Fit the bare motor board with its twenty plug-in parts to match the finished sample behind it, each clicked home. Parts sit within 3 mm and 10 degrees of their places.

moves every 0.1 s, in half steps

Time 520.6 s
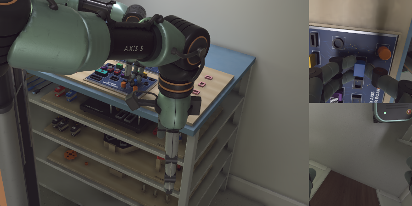C534 R509627400500600500500500600126t500425646i512574647m488574647e450544354 L490687569502600504454504411010t500513644i512486646m488486646e412607574

Lm500509497
Lt500487495i500511496m500511496
L497512500t500480490i500517493m500517493
L499518501t500478489i500519492m500518493
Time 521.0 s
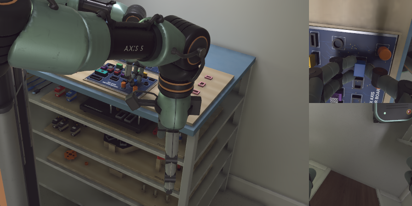C534 R509627400500600500500500600126t500425646i512574647m488574647e450544354 L490687569502600504454504411009t500512644i512486646m488486646e412608573

L497522503
L497522503i500519491m500519492
L499518501t500478488i500518492m500518492
hold
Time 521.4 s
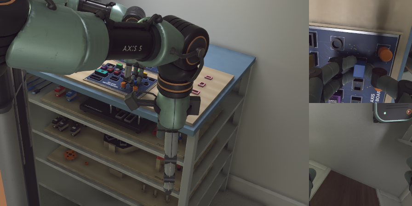C534 R509627400500600500500500600126t500425646i512574647m488574647e450544354 L489688569503600504454505411008t500511644i512486645m488486645e412608573

Lt500477487i500519492m500519492
Lt500475486i500521491m500521491
L500504503t500474486i500522491m500522491
L500494503t500474485m500522490
L500492503
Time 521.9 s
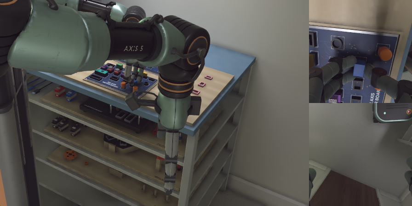C534 R509627401500600500500500600126t500425646i512574647m488574647e450544354 L489688569502600503454504411008t500511644i512487646m488486646e412608573

Lt500476486i500520491m500520491
Lt500476487m500519491
hold
Lt500482491i500515494m500515494
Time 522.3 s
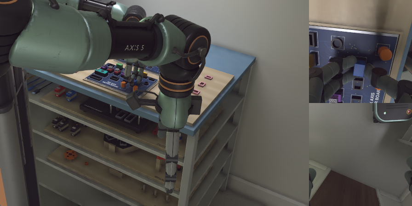C534 R510627400500600500500500600126t500425646i512574647m488574647e450544354 L489687569502600503454504411008t500512644i512487646m488486646e412608574

L499500501t500494497i500505498m500505498
L499502501t500501500i500499500m500499500
Lt500502500i500498500m500498500
L497498500i500498500
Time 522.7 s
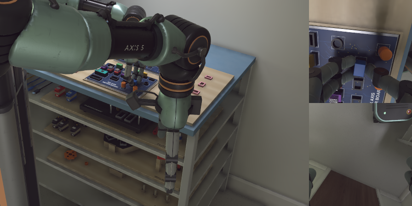C534 R510627400500600500500500600126t500425646i512574647m488574647e450544354 L490687569502600503454504411013t500514644i512485646m488484646e412607574

L497490500
L497480500
L499472501
L502470504500498500500
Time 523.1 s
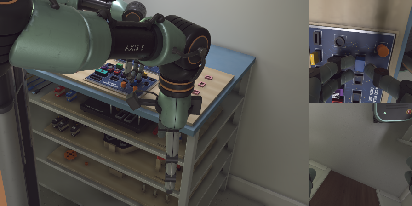C534 R510627401500600500500500600126t500425646i512574647m488574647e450544354 L490683569502600503454504411013t500514644i512484646m488484646e411607575

L515472513500494500500t500502500
L534480528499490501500t500503500i500499500m500499500
L561486546499484501500t500503501
L583490561497478500500t500503501
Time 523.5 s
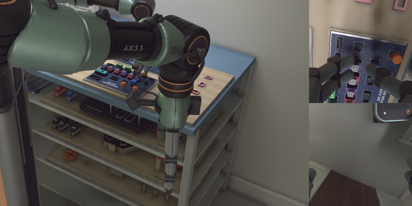C534 R509627400500600500500500600126t500425646i512574647m488574647e450544354 L498679576501600503462503408017t500517645i512483646m488483646e418607582

L594494571497472500500i500499501
L600496577497470500500
L600498577499470501500
L599500573497472500500
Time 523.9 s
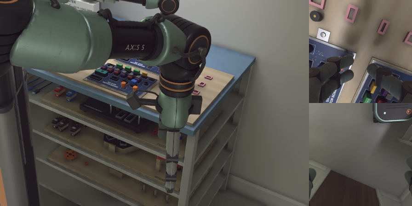C534 R510627401500600500500500600126t500425646i512574647m488574647e450544354 L518679591500600501482501402019t500518645i512482647m488483646e438607592

L596504570499474499500
L589508569499474499500
L569516554500480500500
L547522537501486499500
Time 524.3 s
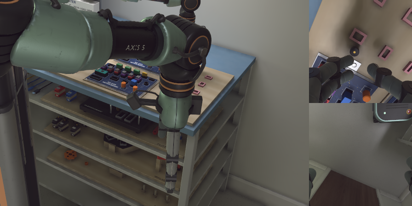C534 R510627401500600500500500600126t500425646i512574647m488574647e450544354 L535682604499600499498499400019t500518645i512482647m488483646e457607592

L524524519
L507520507
L497512500500500500500
hold
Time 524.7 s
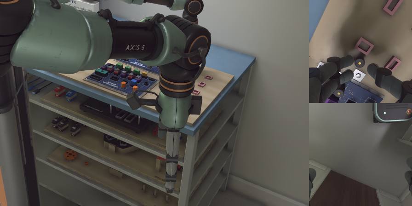C534 R510627401500600500500500600126t500425646i512574647m488574647e450544354 L537686605500600500500500400019t500518645i512482647m488483646e462607590

hold
L499498499
L499500499
L499506499
L500512500
L500516500
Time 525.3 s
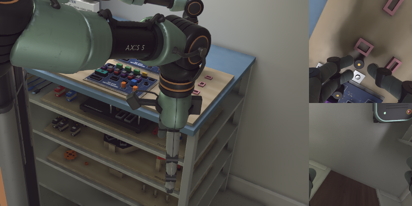C534 R510627401500600500500500600126t500425646i512574647m488574647e450544354 L537687605500600500500500400019t500518645i512482647m488483646e462607590

L499518499
L499516499
L497510500
L499504501
